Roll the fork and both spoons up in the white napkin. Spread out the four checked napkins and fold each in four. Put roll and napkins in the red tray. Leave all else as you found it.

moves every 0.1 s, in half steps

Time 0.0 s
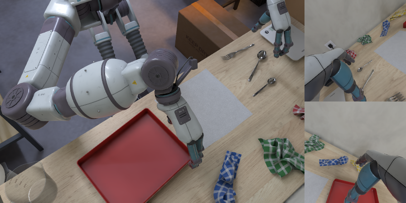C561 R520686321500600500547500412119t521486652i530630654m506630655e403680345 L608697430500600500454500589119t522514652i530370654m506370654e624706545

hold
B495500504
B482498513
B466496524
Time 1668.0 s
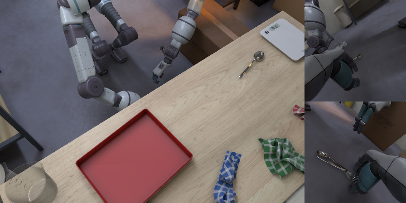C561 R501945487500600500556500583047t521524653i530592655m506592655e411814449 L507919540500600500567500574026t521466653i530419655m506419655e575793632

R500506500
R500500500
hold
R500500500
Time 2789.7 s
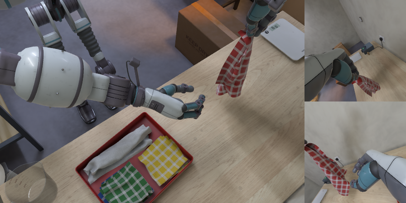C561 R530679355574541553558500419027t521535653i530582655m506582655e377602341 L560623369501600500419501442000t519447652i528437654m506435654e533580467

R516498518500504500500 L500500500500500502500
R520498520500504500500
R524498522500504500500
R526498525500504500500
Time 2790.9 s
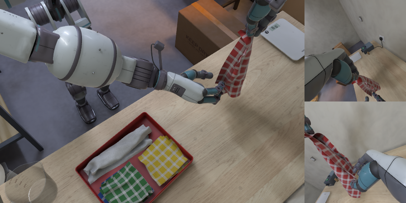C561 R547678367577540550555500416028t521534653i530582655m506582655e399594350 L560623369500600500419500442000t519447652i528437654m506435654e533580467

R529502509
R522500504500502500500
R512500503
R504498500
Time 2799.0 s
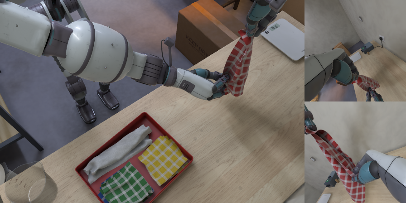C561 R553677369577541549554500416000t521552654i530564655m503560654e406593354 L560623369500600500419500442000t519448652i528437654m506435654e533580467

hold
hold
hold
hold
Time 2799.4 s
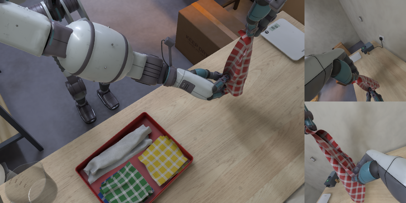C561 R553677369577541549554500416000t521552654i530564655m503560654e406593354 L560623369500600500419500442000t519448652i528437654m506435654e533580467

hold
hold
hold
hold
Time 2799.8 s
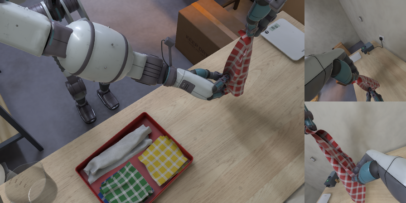C561 R553677369577541549554500416000t521552654i530564655m503560654e406593354 L560623369500600500419500442000t519448652i528437654m506435654e533580467

hold
hold
hold
hold
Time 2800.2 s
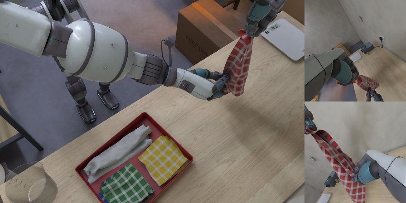C561 R553677369577541549554500416000t521552654i530564655m503560654e406593354 L560623369500600500419500442000t519448652i528437654m506435654e533580467

hold
hold
hold
hold
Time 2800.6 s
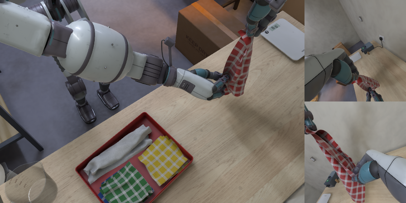C561 R553677369577541549554500416000t521552654i530564655m503560654e406593354 L560623369500600500419500442000t519448652i528437654m506435654e533580467

hold
hold
hold
hold
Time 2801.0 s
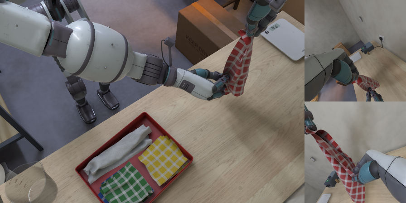C561 R553677369577541549554500416000t521552654i530564655m503560654e406593354 L560623369500600500419500442000t519448652i528437654m506435654e533580467

hold
hold
R495496493498494504500 L507504509498506498500e506494519
R487490487493488507500 L512508517496514498500
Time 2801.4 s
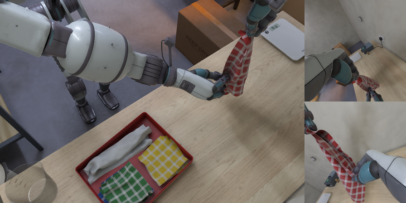C561 R553677369576542550555500417000t521552654i530564655m503560654e405593354 L561623369501600500418500443000t519448652i528437654m506435654e534580468

R482484478491484511500 L518510526494520497500
R478482478491480513500e461494486 L521512528492524497500
R476476474489478515500e457496484 L527512531490528495500
R476476474486476517500e458510478 L527514531490528495500
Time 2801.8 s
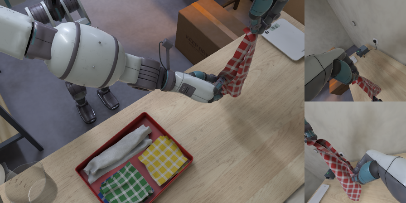C561 R548674365564552556566500425000t521552654i530564655m503560655e397592351 L565626375503600495409500458000t519448652i528437654m506435654e540581481

R478474476485476515500 L525516531490528497500
R480476478485476515500e459534470 L523520528490526497500
R486474483485478515500e466536473 L522518524488524497500
R487476485485482513500 L518518520488522497500e528534563
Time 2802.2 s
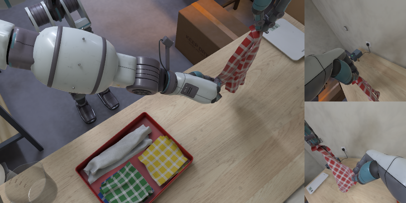C561 R543669360548565559577500437000t521552654i530564655m503560655e389597346 L570629380504599487403500476000t519448652i528437654m506435654e546585496

R489474489485482511500 L516518520488520497500e533550555
R491474493485480511500 L516520520488518499500e531552555
R492470495483480510500 L518520518486518499500e529554555
R490474495483482512500 L516522518486516499500e527558555
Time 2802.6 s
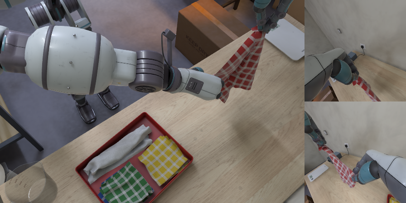C561 R541665358537573557584500446000t521552654i530564655m503560655e387600344 L573633383503598479401501488000t519448652i528437654m506434654e553595508

R492472497483482510500 L516522518486516501500e523556552
R492472497481482510500 L515520515486516501500e515540556
R494472497481482510500 L513522513484518500500
R494470499481482510500 L511524513484516500500
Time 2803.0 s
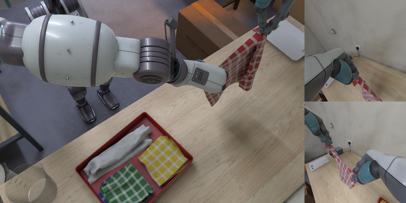C561 R538659357522584549591500459000t521553654i530564655m503561655e389597345 L577638386500595468400500502000t519448652i528437654m506434654e556605519

R496472502481482508500i498474488 L511524513486516501500
R498472502479484506500 L509522511486516501500
R498474502479484506500 L507522509486516503500
R498474504479486506500e514470519 L505524509486514503500
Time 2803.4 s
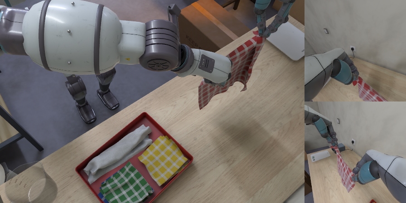C561 R537653357512591539595500470000t521553654i531565656m503561655e392594348 L578643388495591459401500514000t519448652i528437654m506434654e558612529

R499476506480486504500e514470519 L503522506486514503500
R501476506478486504500 L502524504486516503500
R501476506478486504500 L502524504486516503500
R501474506478486504500 L504524504485516505500
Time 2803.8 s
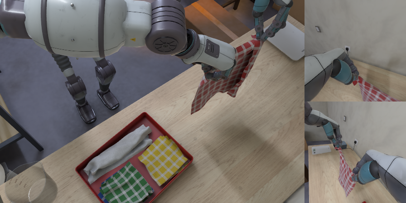C561 R537649358506597525598499479000t521553653i531565656m503561655e394588352 L578647388488587451403501524000t519448652i528437654m506434654e558619537

R503476508478484502500 L502524504485514505500
R503476508478484502500 L502524504485514505500
R503476508478484502500 L502526504485516505500
R505476509478484502500 L502526504485516507500
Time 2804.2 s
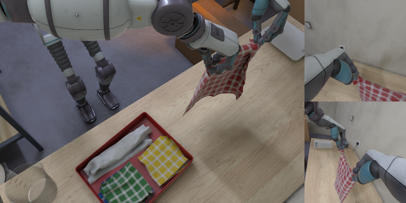C561 R537644359503599511599498489000t521553653i531565656m503561655e397583355 L578651389481582446406500533000t519448652i528437654m506434654e558625543

R505478511478484502500e512474521 L502524502485514507500
R505478511478484502500e510472523 L504524502485514507500
R503478510478484500500 L504524502485514507500
R503482510480484500500 L504526504487514507500
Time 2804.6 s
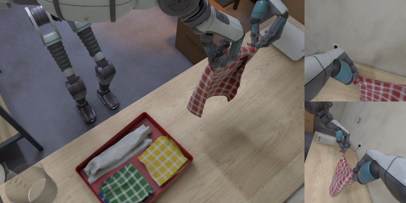C561 R539639360501600493600499503000t521554653i531565656m503561655e399579359 L577656389470574440410500545000t519448652i528437654m506434655e557630549

R503480508480484500500 L502524502487514507500
R503482508480484500500 L502524502489514507500
R505482509480484500500e503496506 L504524502489514507500
R505482511480484498500e502504498 L504524502489514509500e497508510
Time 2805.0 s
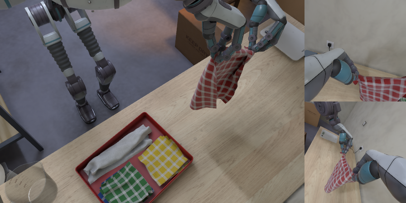C561 R540636362503598478599500514000t521554653i531566656m503561655e400576362 L576660389460567437416500554000t519448652i528437654m506434655e556633551

R505484511478484496500e500502498 L502526500489514509500
R505482513476482494500 L500524498487514509500
R507482515476482494500e496498500 L496528498489514509500
R508482517477482492500e497506494 L496526498489514511500
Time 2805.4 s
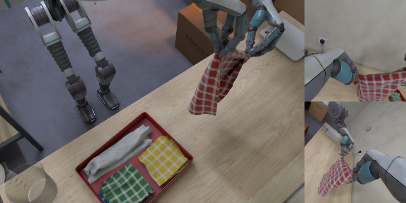C561 R542632364510592463597500526000t521555653i531566656m503561655e400576362 L575664388450559437422500562000t519447652i528437654m506434655e556636552

R508484517477482492500e496502496 L496528496489516511500
R509486515477482492500e494494501 L495528493489516511500
R511484515477484492500e496502498 L495526493489514511500
R508486517479484490500e497514488 L492524495491512509500
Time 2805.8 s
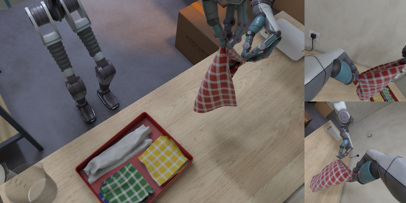C561 R545630367520584449593500537000t521555653i531566656m503561655e399576362 L573668387438549438429500571000t519447652i528437654m506434655e557640550

R507486515483486490500e495510489 L495520493491512507500
R505488511485488493500 L493516493493512507500
R505490509486490495500 L494518495495508508500
R505492509490492495500 L496512498495506506500
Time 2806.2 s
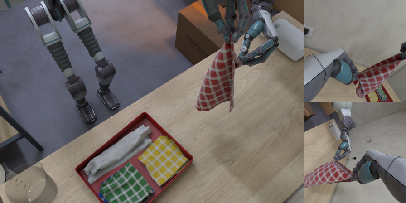C561 R547628369529576442589500545000t521555653i531566656m503561655e399576361 L571670386432542441435500576000t519447652i528437654m506434655e558644548

hold
hold
R498496498500500500500
L502506498
